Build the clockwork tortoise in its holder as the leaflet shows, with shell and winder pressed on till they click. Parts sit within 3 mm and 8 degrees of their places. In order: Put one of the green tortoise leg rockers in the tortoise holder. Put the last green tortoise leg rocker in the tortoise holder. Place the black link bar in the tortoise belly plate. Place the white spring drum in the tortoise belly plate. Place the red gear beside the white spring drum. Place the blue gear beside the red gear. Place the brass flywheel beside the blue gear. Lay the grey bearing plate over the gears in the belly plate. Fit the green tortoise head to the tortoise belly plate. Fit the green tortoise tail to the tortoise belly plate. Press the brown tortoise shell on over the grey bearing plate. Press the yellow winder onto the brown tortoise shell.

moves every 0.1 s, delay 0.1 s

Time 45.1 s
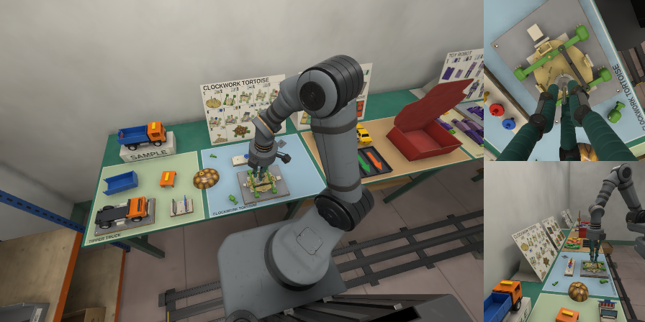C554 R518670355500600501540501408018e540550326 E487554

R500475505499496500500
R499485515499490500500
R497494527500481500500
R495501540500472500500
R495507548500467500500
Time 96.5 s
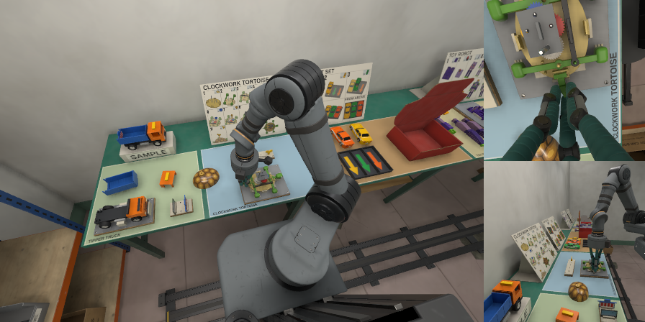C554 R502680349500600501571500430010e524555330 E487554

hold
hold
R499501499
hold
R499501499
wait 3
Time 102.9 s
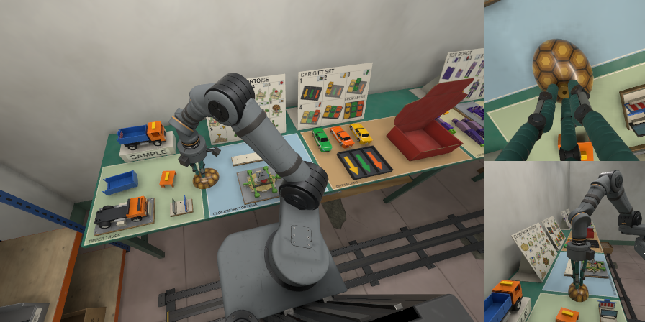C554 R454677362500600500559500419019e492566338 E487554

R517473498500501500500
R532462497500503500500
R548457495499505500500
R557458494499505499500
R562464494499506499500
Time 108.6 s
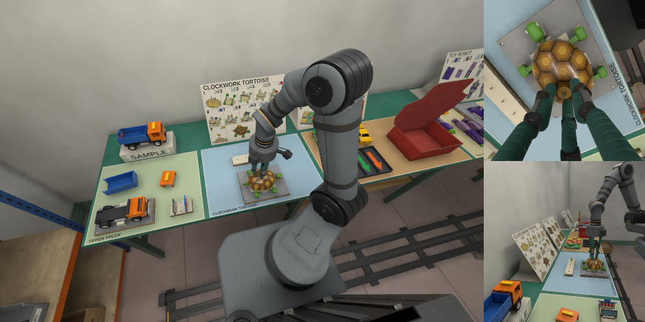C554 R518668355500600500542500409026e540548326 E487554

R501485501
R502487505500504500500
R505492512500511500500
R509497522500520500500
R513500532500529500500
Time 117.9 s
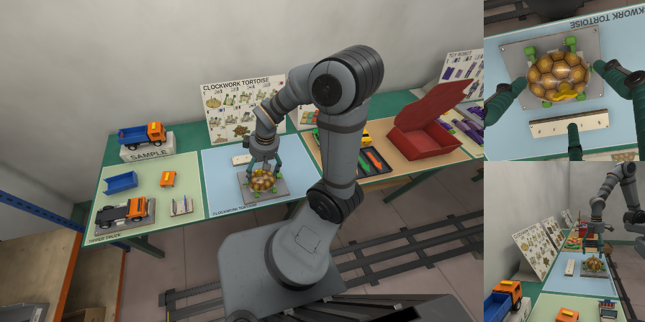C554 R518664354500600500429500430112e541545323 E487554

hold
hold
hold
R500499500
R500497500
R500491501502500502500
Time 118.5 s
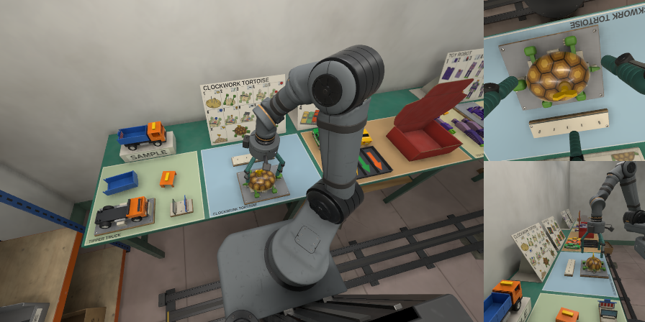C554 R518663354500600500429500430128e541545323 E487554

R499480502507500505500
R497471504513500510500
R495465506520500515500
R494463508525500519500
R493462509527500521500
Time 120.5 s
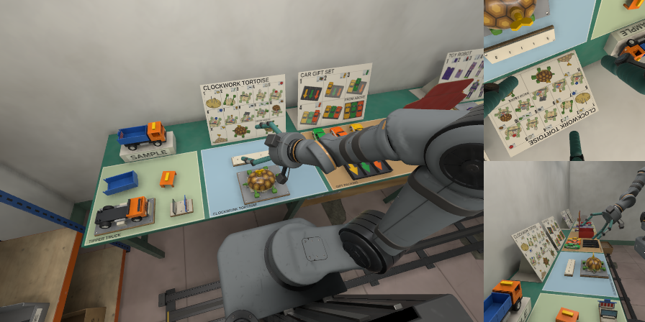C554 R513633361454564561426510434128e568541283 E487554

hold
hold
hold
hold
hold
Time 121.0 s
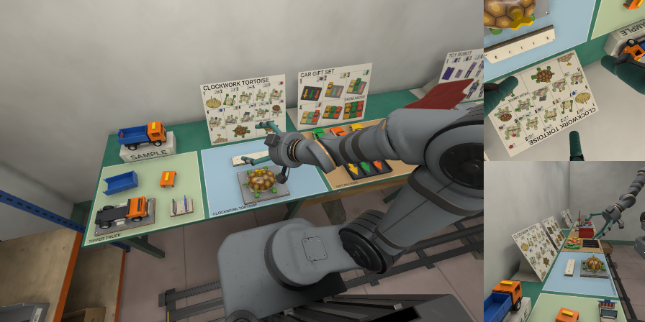C554 R513633361454564561426510434128e568541283 E487554

hold
hold
hold
hold
hold
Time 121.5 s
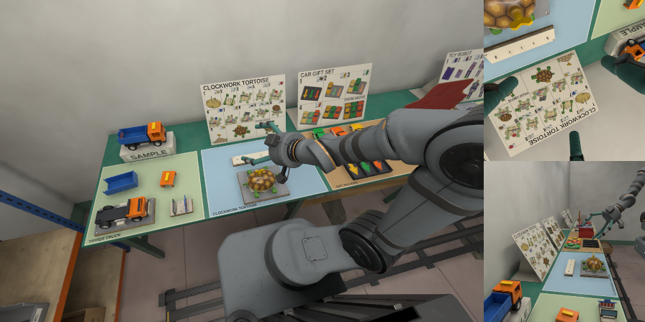C554 R513633361454564561426510434128e568541283 E487554

done
